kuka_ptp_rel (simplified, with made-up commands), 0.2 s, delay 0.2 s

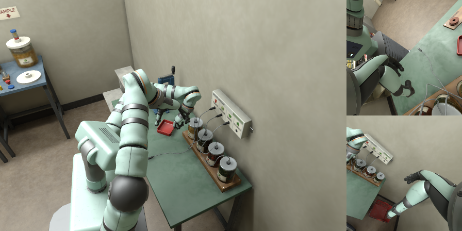R joints 168 35 -92 69 164 -120 109, 338 64 1395, 0 0 -100, 100 0 0, 81, tips 13 -10 103, 18 89 104, 3 90 105. L joints 96 82 -80 89 -107 132 -4, 465 362 1041, 27 2 -96, 93 26 27, 18, tips 14 -18 90, 14 -60 91, 5 -37 62. Torso joints 224. Base. Camera 212 -526 1981, 16 71 -68, 97 -24 -2

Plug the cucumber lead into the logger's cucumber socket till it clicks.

L: PTP_REL {A1 -8.49, A2 4.54, A3 2.37, A4 4.09, A5 8.07, A6 -9.01, A7 14.43}
L: GRIP(18.3)
